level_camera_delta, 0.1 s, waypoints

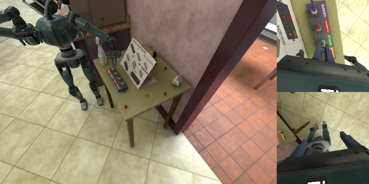R -804 547 918, 0 100 1, -94 0 -33, 110. L -204 759 911, 2 95 -31, -100 1 -6, 13. Base. Camera 907, 1 78 62, 100 -1 0

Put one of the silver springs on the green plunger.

R500500500499500500500 L500513500500500500497 B500501500
